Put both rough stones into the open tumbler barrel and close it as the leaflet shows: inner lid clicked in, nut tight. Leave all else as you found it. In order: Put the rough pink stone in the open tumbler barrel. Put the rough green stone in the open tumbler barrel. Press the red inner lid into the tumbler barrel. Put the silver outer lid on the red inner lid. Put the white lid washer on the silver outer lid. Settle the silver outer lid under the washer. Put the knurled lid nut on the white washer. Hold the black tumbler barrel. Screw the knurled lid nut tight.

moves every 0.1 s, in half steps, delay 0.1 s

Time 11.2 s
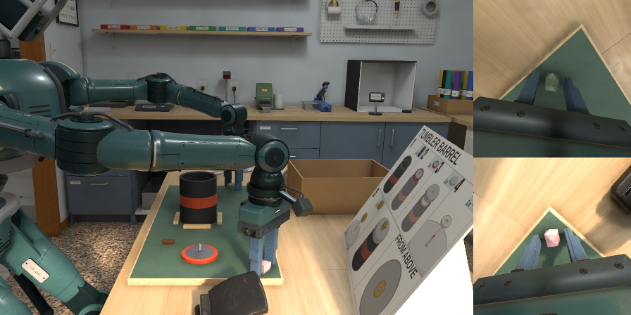C513 R516596433500600500445500416041e443536416 L499598555500600500560500420041e438528598

R500500502500500500474 L500498500500500500474
R500500500 L500500500
hold
hold
hold
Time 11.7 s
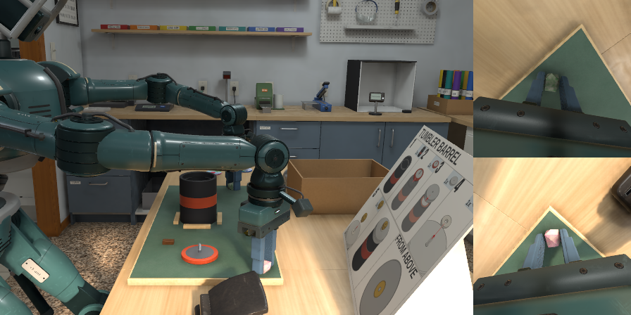C513 R516596433500600500445500416023e443536416 L499598555500600500560500420024e438528598

hold
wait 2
R497474505
R490448516
R477432540
R463434564
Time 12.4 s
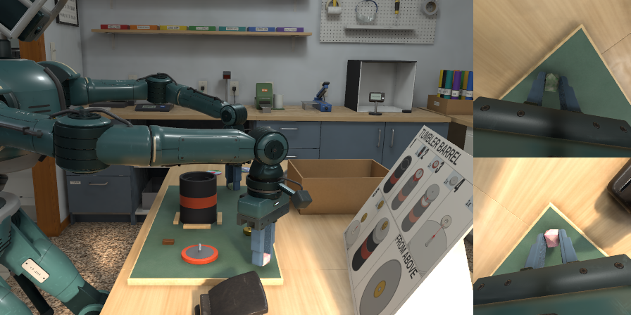C513 R515591435500600500445500416023e442533415 L499598555500600500560500420024e438528598

R456436576
R453440580
R453440582
R451444581e506468512
R450448585
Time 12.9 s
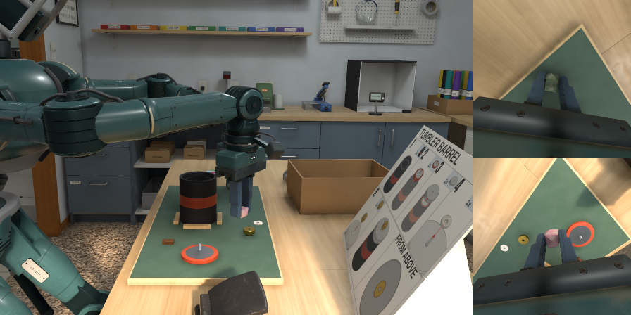C513 R504575453500600500445500417023e441526412 L499598555500600500560500420024e438528598

R450458585
R449468591
R446478593
R446488594
R447496591
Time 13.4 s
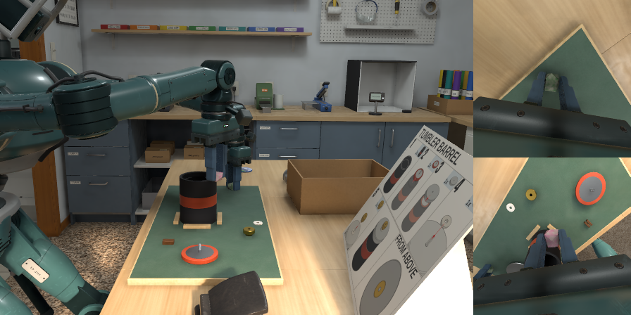C513 R489564479500600500445500416023e445520421 L499598555500600500560500420024e438528598

R454502576
R467504554
R484504527500500500500
R496502509
hold
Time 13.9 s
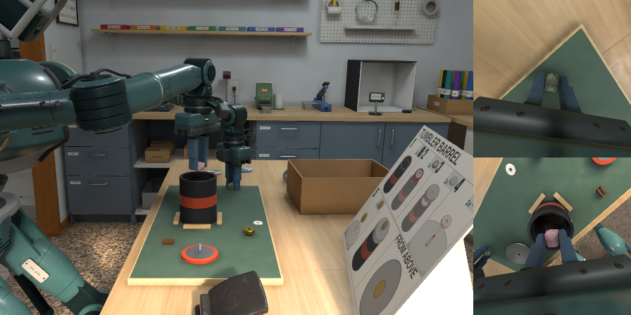C513 R480564493500600500445500417023e447520427 L499598555500600500560500420024e438528598

hold
R502518502
R501538504
R499556504
R500562500
